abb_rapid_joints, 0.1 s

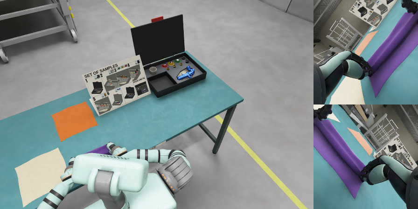R joints 28 31 -51 107 16 -82 85, 479 -105 25, 27 -1 -96, 96 8 27, 0, tips 13 37 102, 18 47 104, 4 46 103. L joints 32 34 -52 104 19 -72 78, 496 102 25, 27 -1 -96, -94 20 -27, 0, tips 14 -37 103, 19 -48 105, 4 -45 103. Torso joints 319. Base. Camera -223 5 1180, 57 -35 -75, -52 -85 0
T_ROB_R: MoveAbsJ [28.3,31.0,-50.7,106.8,16.1,-81.7,85.3], vmax, fine, tool0;
T_ROB_R: g_MoveTo 0.0;
T_ROB_R: Set_thumb [12.6,37.1,102.4];
T_ROB_R: Set_index [17.9,47.2,104.2];
T_ROB_R: Set_middle [3.8,46.1,103.2];
T_ROB_L: MoveAbsJ [31.7,33.9,-52.0,103.9,18.5,-71.9,78.2], vmax, fine, tool0;
T_ROB_L: g_MoveTo 0.0;
T_ROB_L: Set_thumb [14.0,-37.4,103.0];
T_ROB_L: Set_index [18.9,-47.7,104.8];
T_ROB_L: Set_middle [3.7,-45.3,103.1];
Set_torso [318.9];
Set_base [0.0,0.0,0.0];

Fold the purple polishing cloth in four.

T_ROB_R: MoveAbsJ [28.4,30.9,-50.7,106.6,16.7,-81.7,85.2], vmax, fine, tool0;
T_ROB_R: Set_thumb [14.4,48.7,96.7];
T_ROB_R: Set_index [17.0,37.2,100.1];
T_ROB_R: Set_middle [4.0,44.6,102.5];
T_ROB_L: MoveAbsJ [31.7,33.9,-52.0,103.7,19.0,-72.0,78.0], vmax, fine, tool0;
T_ROB_L: Set_thumb [15.2,-50.8,97.0];
T_ROB_L: Set_index [17.2,-35.8,99.8];
T_ROB_L: Set_middle [3.8,-44.4,102.9];
Set_base [0.1,0.3,0.0];
